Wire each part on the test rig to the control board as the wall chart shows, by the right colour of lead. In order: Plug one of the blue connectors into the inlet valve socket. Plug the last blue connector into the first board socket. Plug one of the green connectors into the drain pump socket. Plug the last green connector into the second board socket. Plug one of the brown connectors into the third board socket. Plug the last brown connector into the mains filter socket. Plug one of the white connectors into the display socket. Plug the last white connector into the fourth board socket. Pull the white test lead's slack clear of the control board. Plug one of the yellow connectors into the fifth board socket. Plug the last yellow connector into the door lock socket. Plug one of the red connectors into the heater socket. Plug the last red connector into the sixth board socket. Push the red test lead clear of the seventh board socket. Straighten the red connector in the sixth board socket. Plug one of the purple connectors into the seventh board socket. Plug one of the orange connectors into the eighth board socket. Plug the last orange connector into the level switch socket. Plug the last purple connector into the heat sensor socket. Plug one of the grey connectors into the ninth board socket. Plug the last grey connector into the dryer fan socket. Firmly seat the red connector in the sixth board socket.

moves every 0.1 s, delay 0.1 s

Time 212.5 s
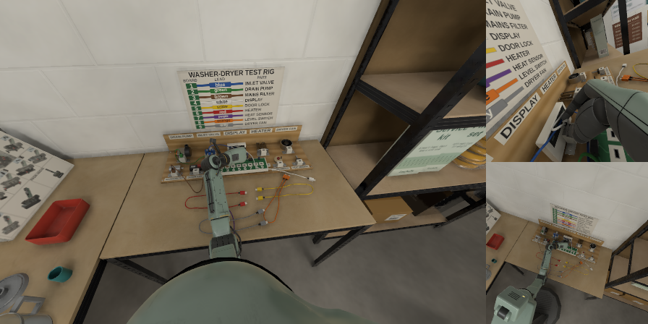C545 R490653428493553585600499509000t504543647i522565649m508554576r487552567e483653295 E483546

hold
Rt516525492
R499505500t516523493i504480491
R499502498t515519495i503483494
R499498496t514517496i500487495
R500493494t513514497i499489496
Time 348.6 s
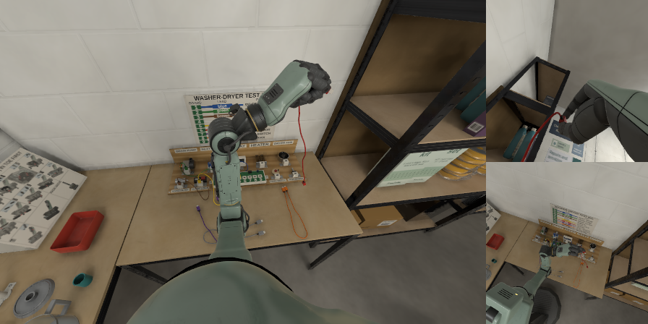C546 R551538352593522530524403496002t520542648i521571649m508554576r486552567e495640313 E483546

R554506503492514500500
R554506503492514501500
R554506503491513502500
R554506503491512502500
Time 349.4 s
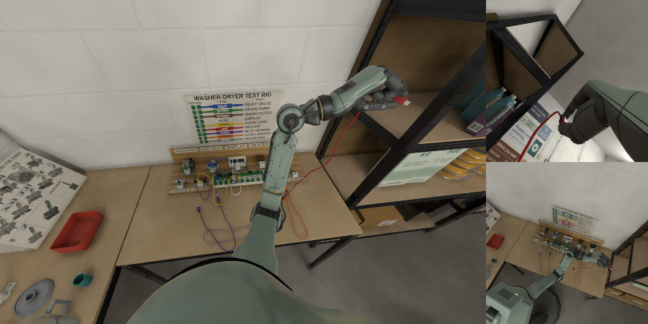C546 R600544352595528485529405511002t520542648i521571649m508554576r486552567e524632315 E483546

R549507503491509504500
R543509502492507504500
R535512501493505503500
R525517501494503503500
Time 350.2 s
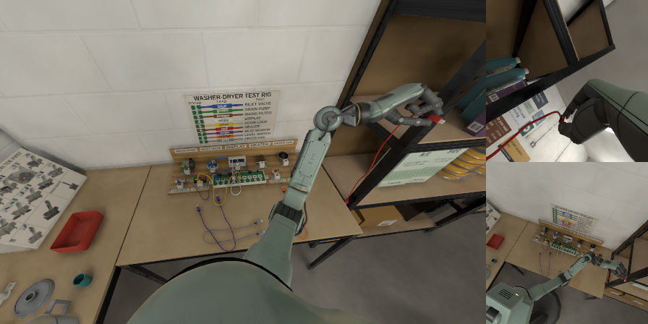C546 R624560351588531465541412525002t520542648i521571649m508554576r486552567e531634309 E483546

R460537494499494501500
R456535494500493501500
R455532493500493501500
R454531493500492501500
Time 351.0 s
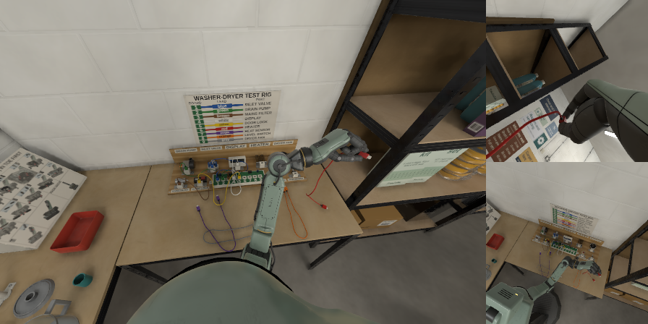C546 R586589346594532487534414537002t520542648i521570649m508554576r486552567e504660280 E483546

R447535492503485505500
R447536494504482507500
R448537499506481510500
R450538506507481513500
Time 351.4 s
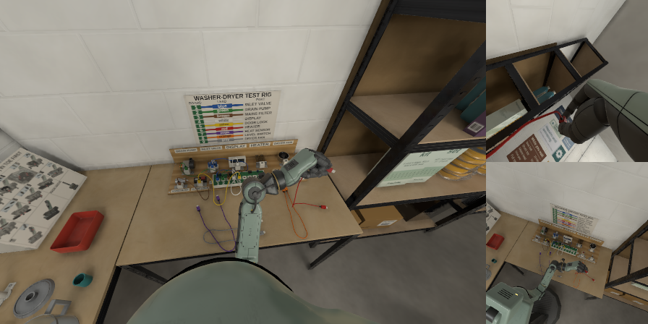C546 R563605344591539512531414541002t520542648i521570649m508554576r486552567e496666256 E483546

R452538513508480516500
R453537517508481518500
R453535516508483518500
R455533512507484518500
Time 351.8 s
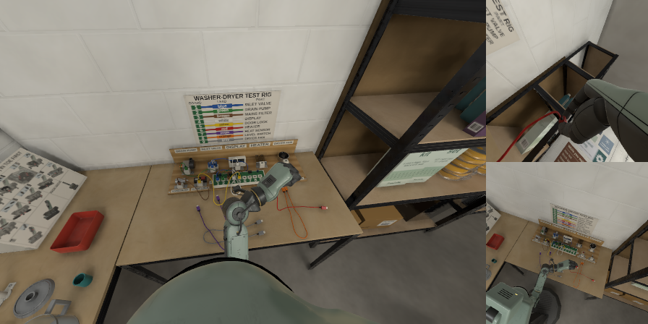C546 R541622351573555541539417541002t520542648i521570649m508554576r486552567e495667241 E483546

R462532508505487517500
R471530505503490516500
R485533505501495515500
R499537505501500516500
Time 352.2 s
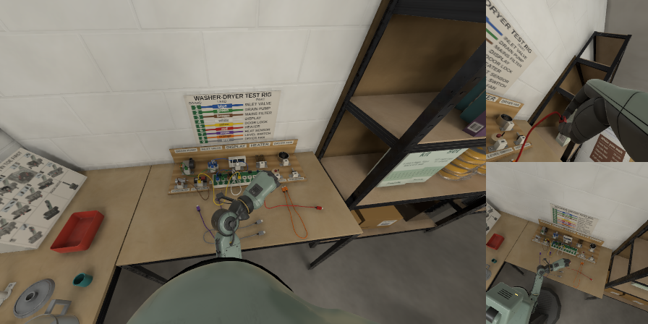C546 R525636354550566556551425543002t520542648i521570649m508554576r486552567e497667234 E483546

R517540503502505518500
R531541500504510521500
R538540501506514522500
R539537505507515522500
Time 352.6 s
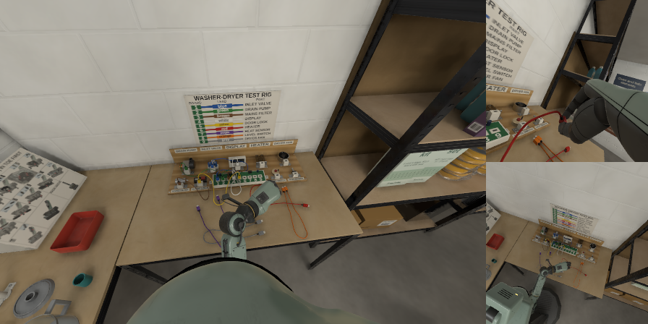C546 R533654355535576556574442533002t520542648i521570649m508554576r486552567e495667233 E483546

R535530513508514520500
R530522521508513517500
R523510530510511515500
R516501539512508515500
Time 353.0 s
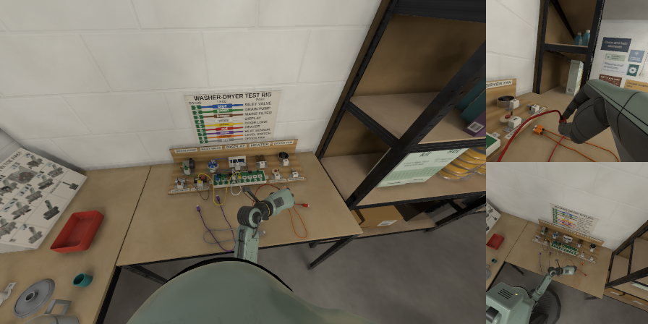C546 R547667363523577560593464510002t520542648i521570649m508554576r486552567e495667245 E483546

R507492548513505515500
R498486556514504515500
R488488560511502513500
R480493561507499512500
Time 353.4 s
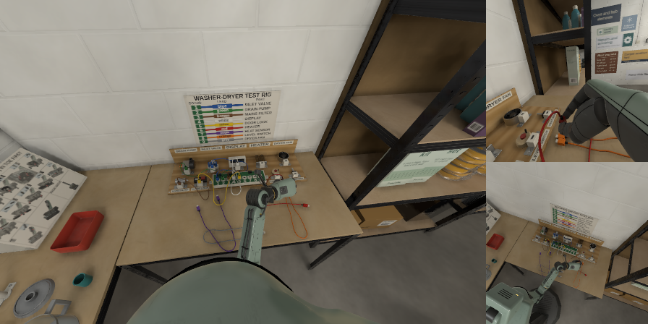C546 R548663385511568573599486498002t520542648i521570649m508554576r486552567e499665266 E483546

R474498558504497510500
R470502554501495507500
R472508546497495504500
R478512538495496502500
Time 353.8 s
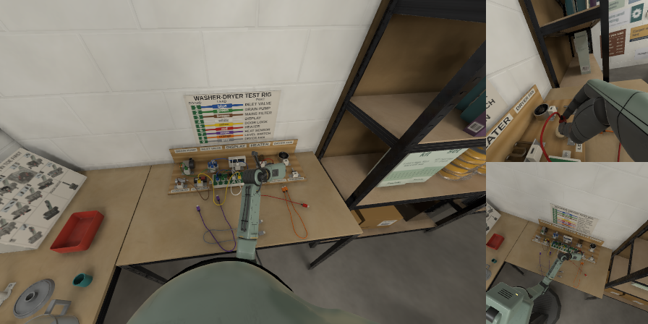C546 R537664410499566575600499502002t520542648i521570649m508554576r486552567e499659285 E483546

R485514528494497501500
R490514519494498501500
R495512511496499500500
R498510507497499500500
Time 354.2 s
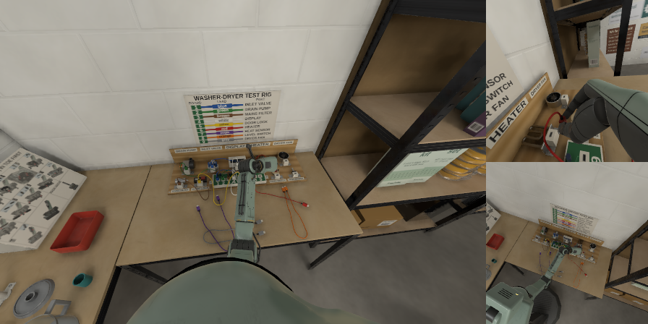C546 R531671420495572569600502505002t520542648i521570649m508554576r486552567e498654293 E483546

R498510506497499500500
R499508506497499500500
R499505503
R500502501499500500500
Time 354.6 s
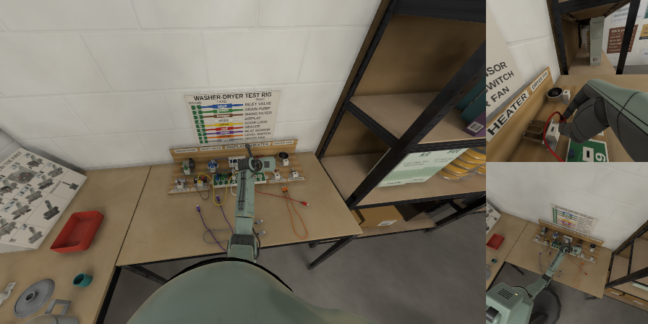C546 R530675423495575566600502506002t520542648i521570649m508554576r486552567e498653296 E483546

hold
hold
hold
hold
R499500506501501500500
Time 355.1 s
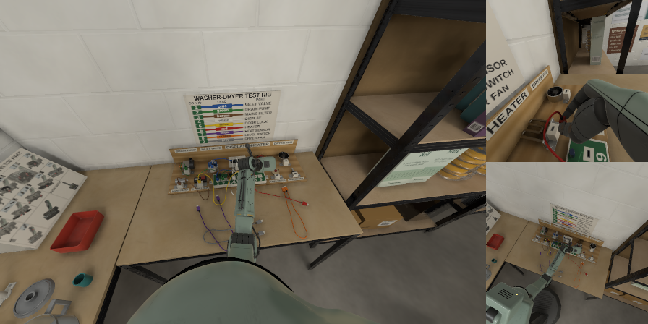C546 R530675423495575566600502506002t520542648i521570649m508554576r486552567e498653296 E483546

R498501512502501501500
R497503516503501501500
R498505517504502501500
R498507513503502500500
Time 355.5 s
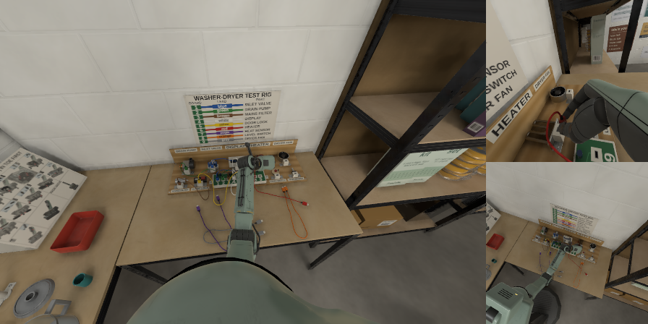C546 R530676428495573568600503504002t520542648i522570649m508554576r486552567e498650301 E483546

R499508507502501500500
R500508502
R500506500
R500505500
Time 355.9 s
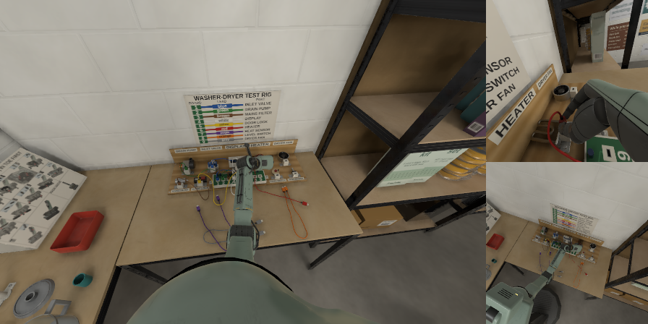C546 R529679432496571570600503503002t520542648i522570649m508554576r486552567e498649302 E483546

R500505500
R500504500
R500504500
R500505500
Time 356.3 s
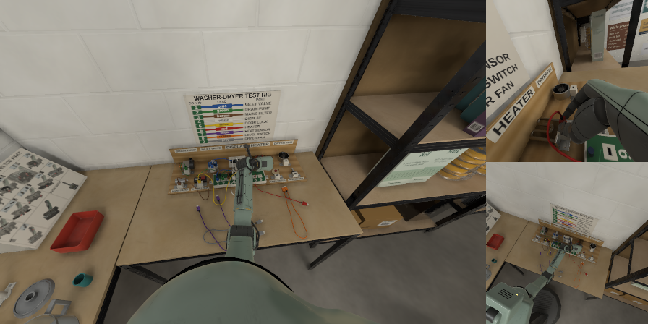C546 R529681432496571571600503503002t520542648i522570649m508554576r486552567e498649302 E483546

R500505500
hold
hold
hold
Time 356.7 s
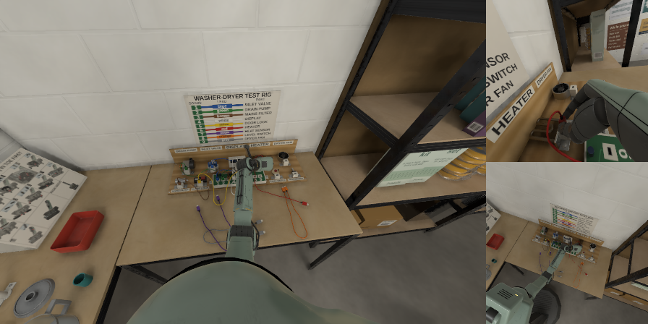C546 R529681432496571571600503503002t520542648i522570649m508554576r486552567e497649302 E483546

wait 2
R500506500499500501500
R500507501498500501500
R500509501
R500511501
R499512501
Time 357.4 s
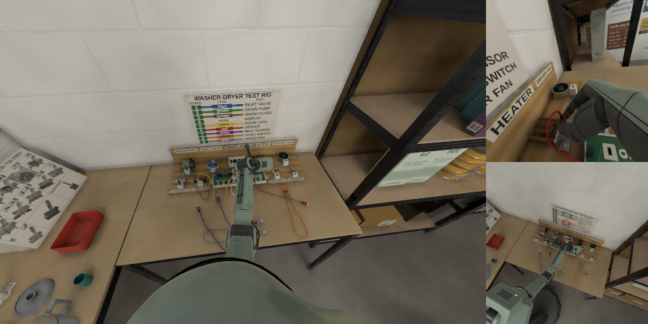C545 R530682432495571570600503503002t521542648i522570649m508554576r486552567e498649303 E483546

R499513501
R499514501
R499514501
hold
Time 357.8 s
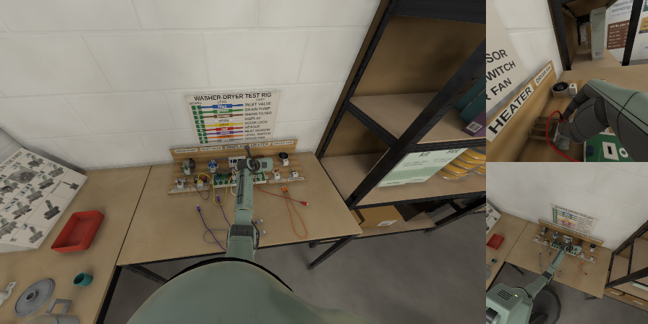C545 R530683433495571570600503503002t521541648i522570649m508554576r486552567e498649303 E483546

hold
R500506500
R500502500
R499500500
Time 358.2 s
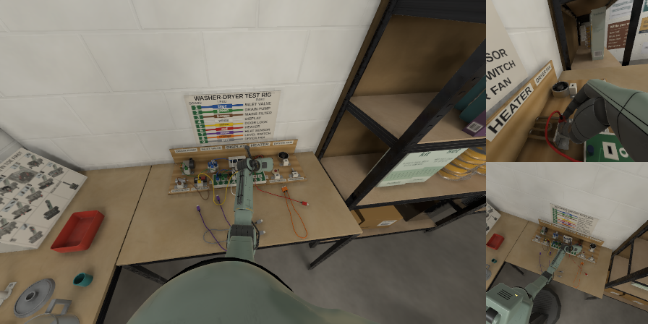C546 R530683432495571570600504503002t521541648i522570649m508554576r486552567e498649302 E483546

R499498500
hold
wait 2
R500501500
R500503500t502519493i503481493
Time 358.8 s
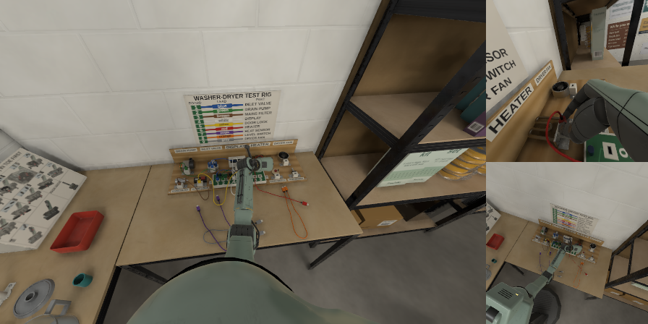C546 R529683432495572569600504503002t520541648i522570649m508554576r486552567e498649302 E483546

Rt502515495i502486495
R499503499t501510497i501490497
Rt501504499i501496499
Rt500499500i500499500
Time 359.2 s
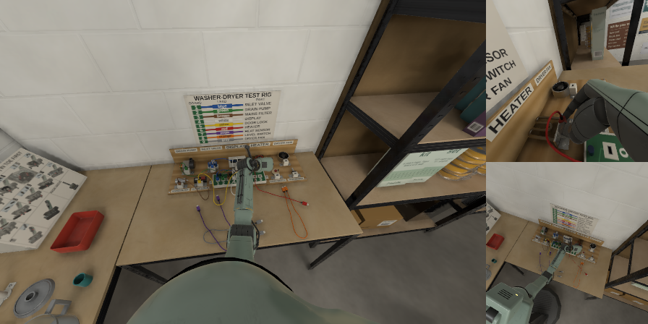C546 R529683432495571570600504503002t520541648i521571649m508554576r486552567e498649302 E483546

Ri500500499
hold
Rt500499500i500500499
hold
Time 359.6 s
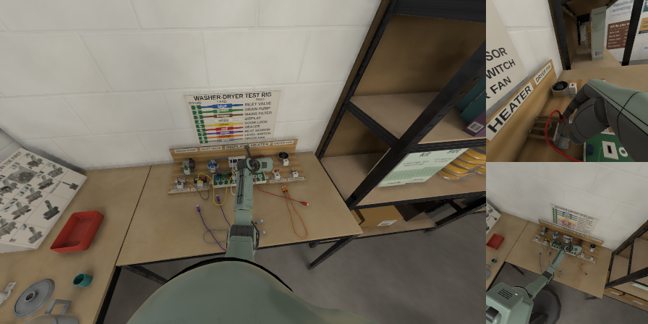C546 R529684432495572570600504503005t520539648i521573649m508554576r486552567e498649302 E483546

R500499499
R500498499
R500498500
Ri500499500
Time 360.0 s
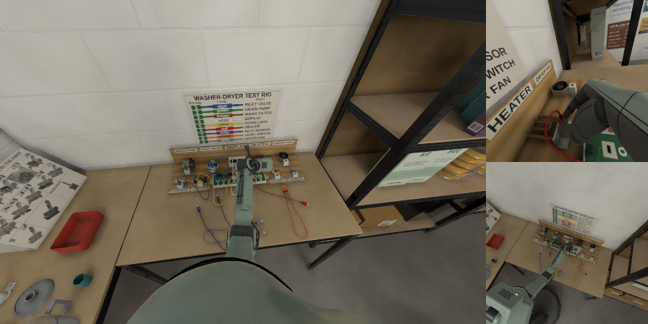C546 R529683431495572569600504503006t520539648i521573649m508554576r486552567e498649302 E483546

hold
hold
R502490492i500499500
R505480483499500500500
R512474473494496496500t500499500i500500501m500500502r500499502
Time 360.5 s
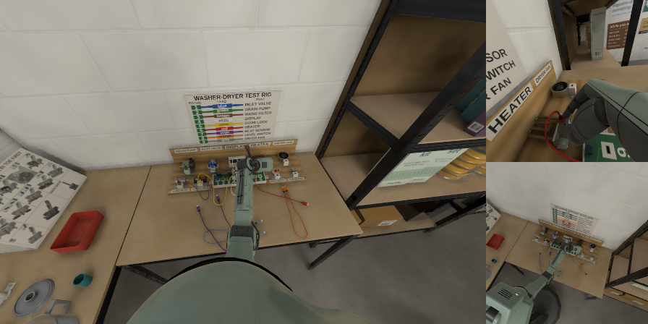C546 R530680429495572569600504503006t520539648i521573649m508554576r486552567e498651299 E483546

R519472467488492491500t500498500i500501500m500499506r500497507
R524479464483488488500t499498500i499502500m500496507r500497508
R526485465480486486500m500500506r500498508
R529490466478485484500t499496500i499505500m500501505r500500505
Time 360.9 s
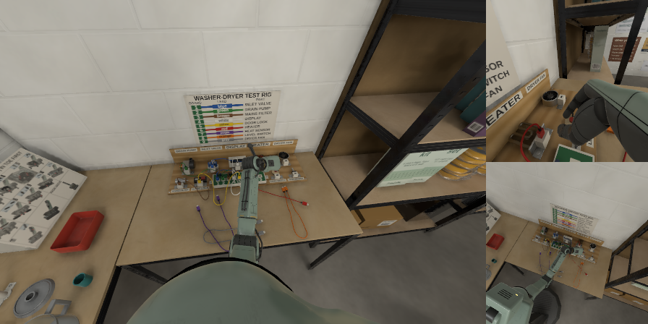C546 R539671414498584554598492517007t520537648i521574650m508551582r487549575e501654293 E483546

R529494466477484483500t500496500m500501505r500500504
R530498466476484483500i500504500m500499504
R530500467475484482500m499500503
R530503468475484482500
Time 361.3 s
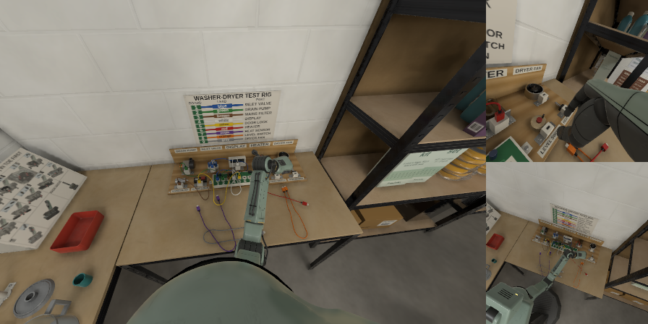C546 R552669398512597523586478545013t520533648i521579650m508552588r487548580e505656290 E483546

R529506469475483482500m500500501
R528509469475483482500m500500501
R528512469475483481500
R527515471475483482500
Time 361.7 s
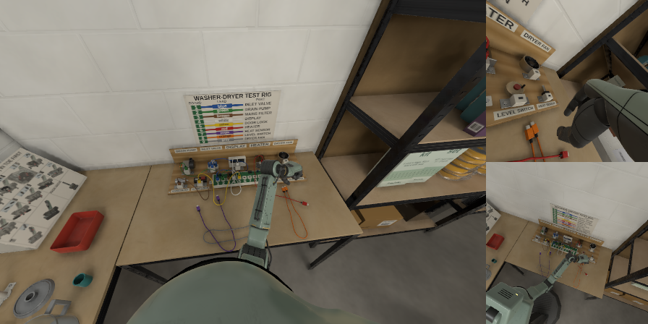C546 R566672383537592493565480573014t520533648i521580650m508552589r487548580e507658285 E483546

R525520472476484482500
R521523476479486484500
R515524482483489488500
R509521489490493492500
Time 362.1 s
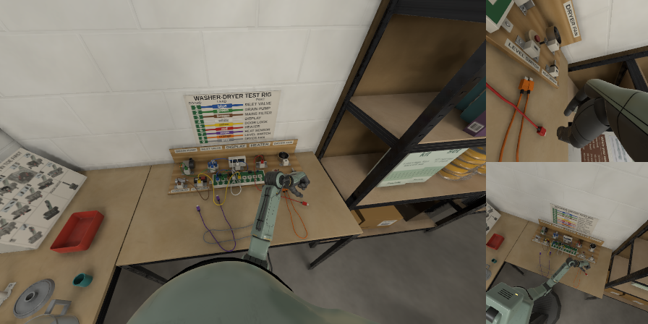C546 R577680371562574475542495591014t520533648i521580650m508552589r487548580e506661277 E483546

R504516495
R501510498
R500504500500500500500
hold
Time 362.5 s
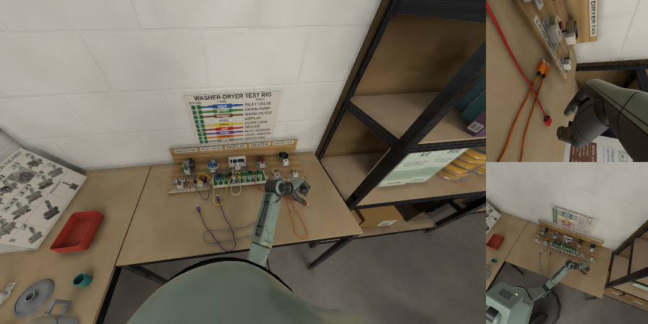C546 R580686368567569474538498592014t520533648i521580650m508552589r487548580e506662275 E483546

hold
hold
R502508499500498500500
R503517498500497500500
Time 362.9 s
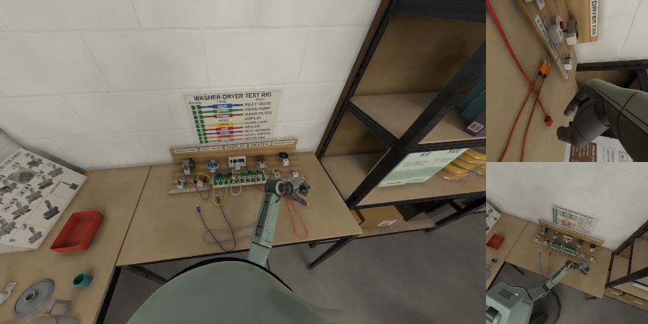C546 R580687368567569475537498593014t520533648i521580650m508552589r487548580e506662274 E483546

R503520497500498500500
R503519498
R503514499
R502509499
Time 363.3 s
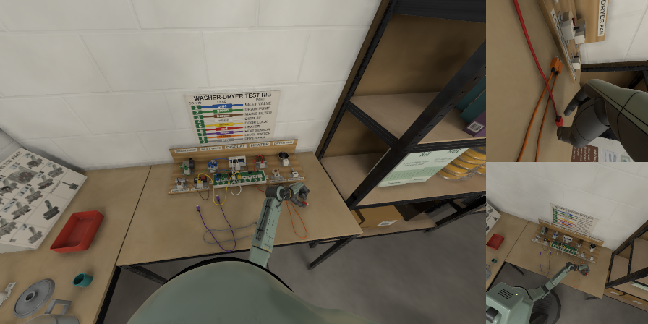C546 R581695368568569476535498594014t520533648i521580650m508552589r487548580e505663272 E483546

R501504500
R500502500
hold
Rt501506499i500495499m500500498r500500498
Rt501511498i501490498m500500496r500500496
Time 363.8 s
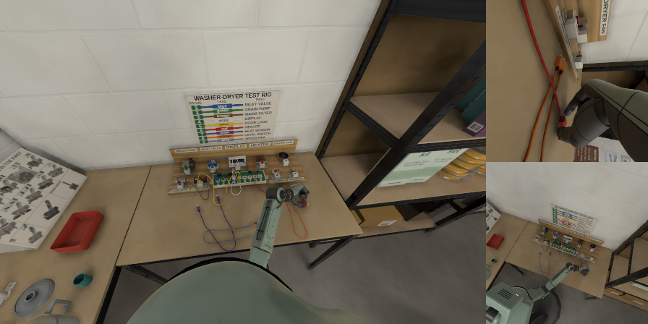C546 R581696368568569476535498594014t519533648i521580650m508552589r487548580e505663272 E483546

Rt502517496i502484496
Rt502514496i502486496m500500496r500500496
Rt501508498i501491498m500500496r500500497
Rt501504499i501495499m500500496r500500497
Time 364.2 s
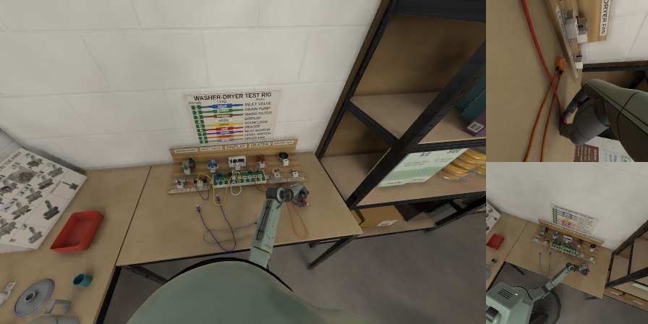C546 R581696368568569476535498594001t520542647i521572648m508553584r487549575e505663272 E483546

Rt501505499i501494499m500500496r500501497
Rt501509497i501492497m500500496r500501497
Rt501511496i502489496m500500496r500501497
R500499499t501515495i502486495r500501497
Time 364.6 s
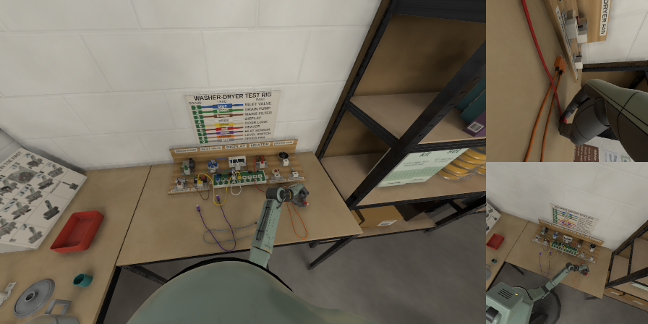C546 R581696368568569476535498594002t520542647i521572648m508553579r487549571e505663272 E483546

R495489498t501512496i502488496m500501498
R488478497t501510497i502490497m500501498r500501498
R473472494502501502500t501506498i501493498r500502499
R459473490505503504500t501509497i501490497
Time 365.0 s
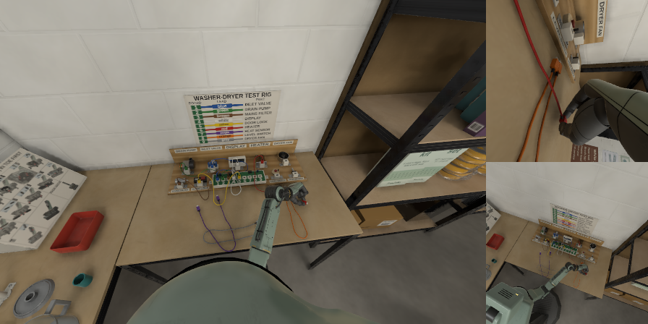C546 R577690366567570476535498594002t520542647i522572648m508554576r486551568e503663270 E483546

R451477487507506506500t502512497i502488496
R448482486509508508500t502514495i503486495
R447486486511508509500t502517494i503483494
R446489487512509510500t502517494i502482493
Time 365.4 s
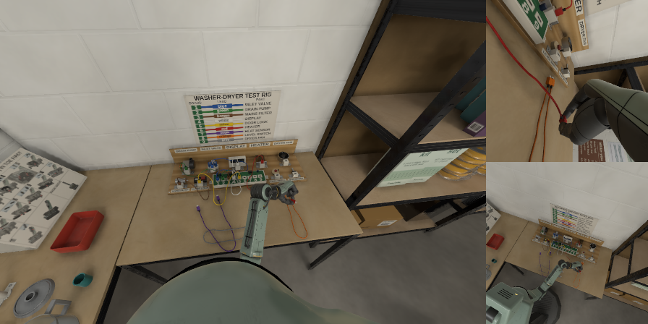C546 R555681361558579481543490590001t520543647i522572649m508554575r486552567e498665262 E483546

R445491488513510512500t502519494i502480493
R445492489515511513500i503480493
R445494491517513515500
R446495494519514516500
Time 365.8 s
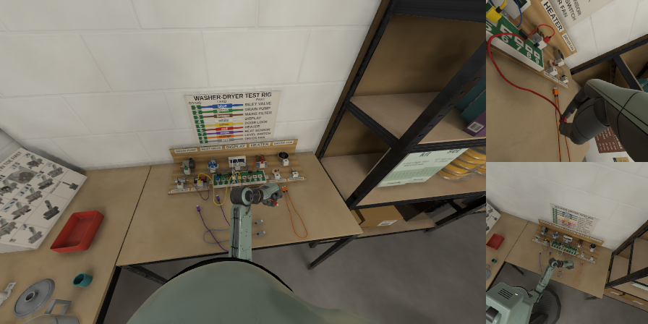C546 R531677356541591493559479578001t519543647i521572649m508554575r486552567e494666255 E483546

R451496499520515517500
R456497505521516519500
R463499512522516520500
R470500519523516520500
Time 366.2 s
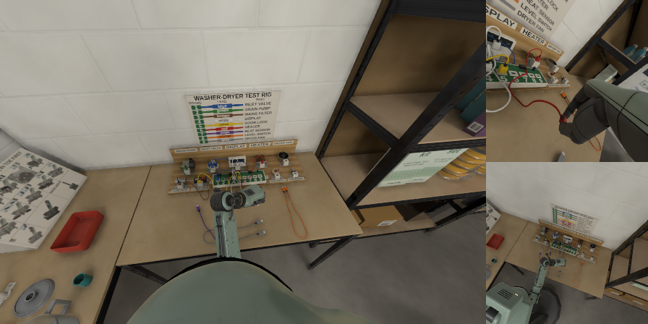C546 R509676358517597517580476555001t519543647i521572649m508554575r486552567e493667253 E483546

R479501528524516520500
R488502537525516520500
R496505545523516519500
R502507550521515517500
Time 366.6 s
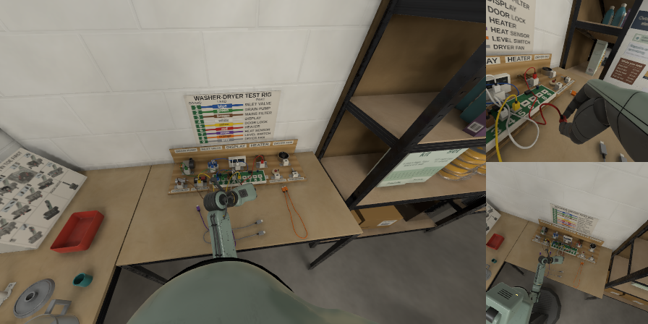C546 R500676373497587549596488526001t519543647i521572649m508554575r486552567e492666258 E483546

R504507545517511513500
R505508536512507509500
R504507525507504505500
R502506515
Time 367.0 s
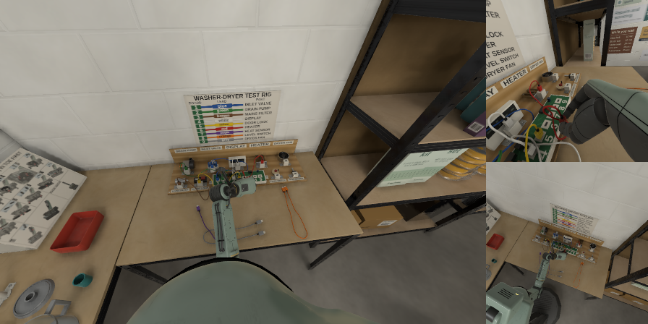C546 R501679392492573568599502510001t519543647i521572649m508554575r486552567e491664266 E483546

R501504507
R500502503t503515495i503484495m500501500
Rt502507498i501491498r500500499
Rt502506499i501493498
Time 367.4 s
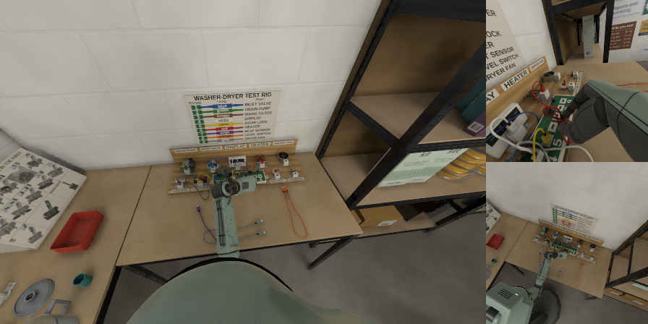C546 R502681395492572569600502509001t519543647i522572649m508554575r486552567e491664268 E483546

hold
Rt501509498i501490497
Rr500500501
hold
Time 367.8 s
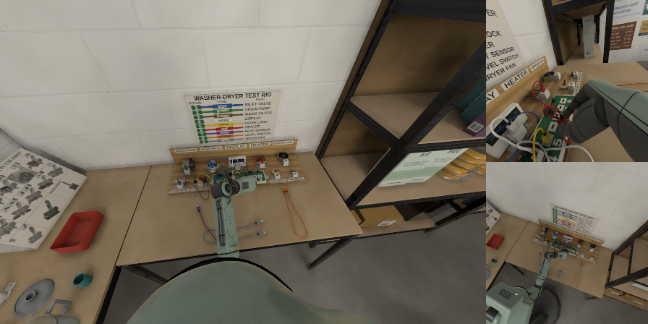C546 R502681395492572569600502509002t520542648i521572649m508554575r487552567e491664268 E483546

hold
R500500504
R499500509
R499500513501499501500
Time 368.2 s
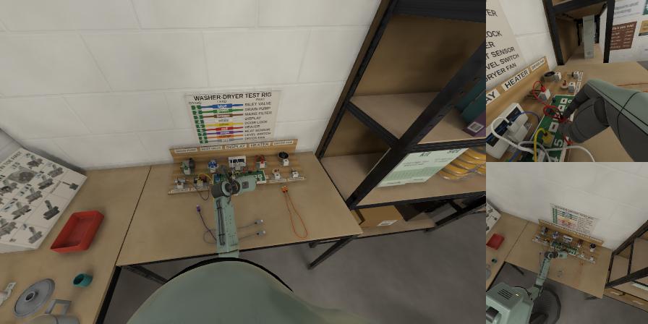C546 R501681397492572569600502509002t520542648i521572649m508554575r486552567e490664270 E483546

R498501515501498501500
R499502514501498501500
R499504510501499501500
R499505506501499501500t501510497i502490497
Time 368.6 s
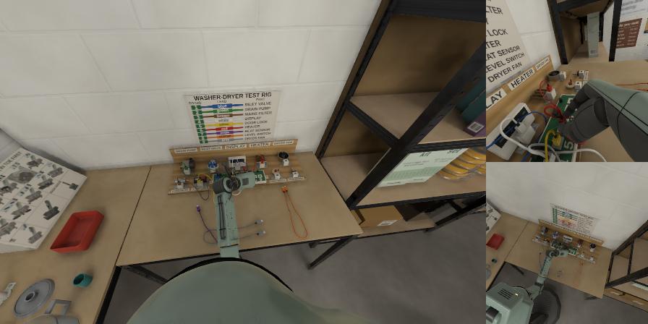C546 R501682403489571570599504512002t520542648i521572649m508554575r486552567e490663273 E483546

R499504504
R500504501t501509497
R500505500
R500506500
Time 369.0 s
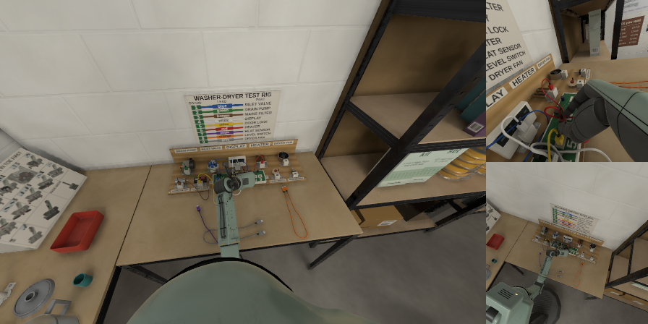C546 R501684404488571570599504512002t520542648i522572650m508554575r486552567e490663274 E483546

R500505500t501509497
R500505500t500512496i501487496
R499506500t501515495i502485495
Rt501517495i503482494
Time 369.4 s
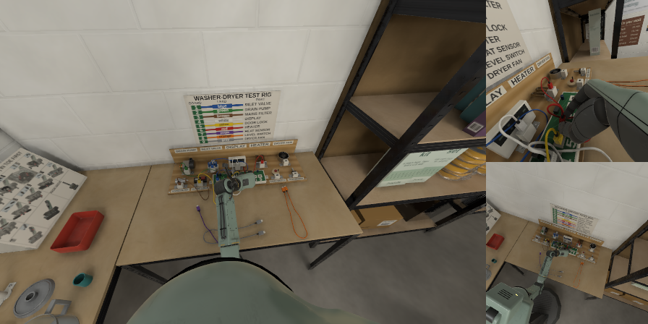C546 R501685404488570570599504512001t520543648i521572649m508554575r486552567e490663274 E483546

Rt501519494i503480493
Rt502521492i504477491
Rt502522491
hold
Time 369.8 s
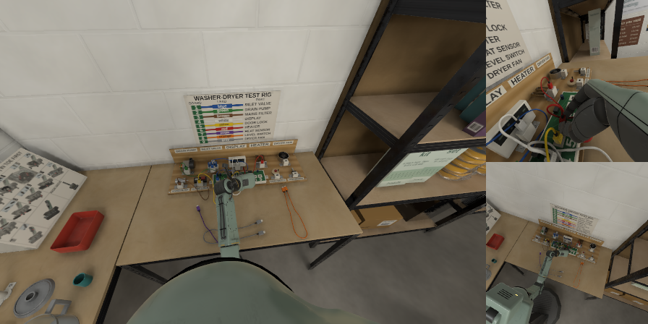C546 R501685404488570570599504512000t520544647i524572650m508554575r486552567e490663273 E483546

hold
R500499500
R500496500
R500494501t502519493i500480492
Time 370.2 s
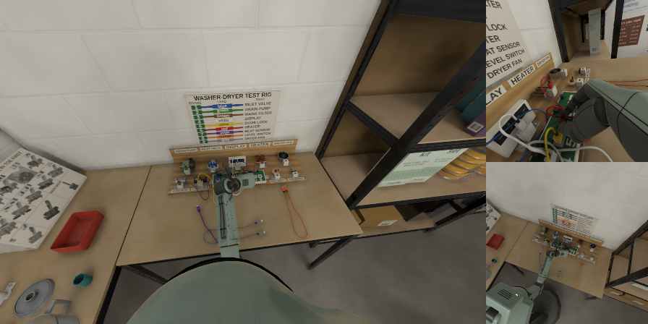C546 R501685403488571570599504512000t518544647i525572650m508554575r486552567e490663273 E483546

R500493501t503511497i499487496r500500499
R500494500t502508498i499490497
Rt503509498
R500499500
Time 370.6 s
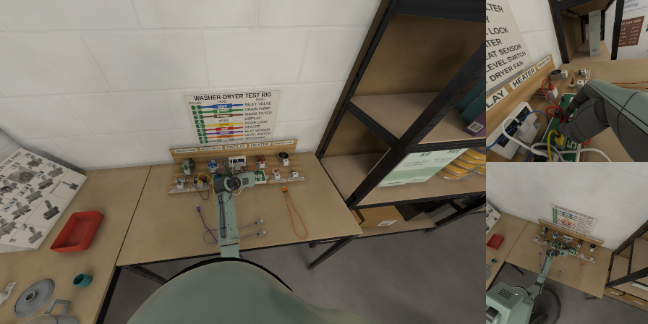C546 R501682404488571570599504512002t518542648i521572650m508554575r486552567e490662274 E483546

Rr500500501
hold
hold
hold
R500500500498503499500
